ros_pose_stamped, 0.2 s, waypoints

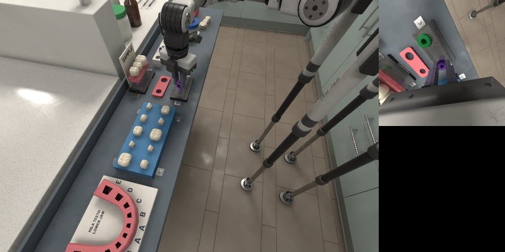R 597 227 930, 0 0 -100, -98 19 0, 18. Base. Camera 378 669 1403, 21 -50 -84, -93 -37 -1
pose: {position: {x: 0.5967, y: 0.2267, z: 0.9301}, orientation: {x: -0.638, y: 0.770, z: -0.001, w: 0.002}}
gripper: {position: 0.0177}
base: {forward: 0.0000, left: 0.0000, turn_left: 0.000}

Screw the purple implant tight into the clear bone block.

pose: {position: {x: 0.5972, y: 0.2276, z: 0.9311}, orientation: {x: -0.422, y: 0.907, z: 0.000, w: 0.003}}
gripper: {position: 0.0084}
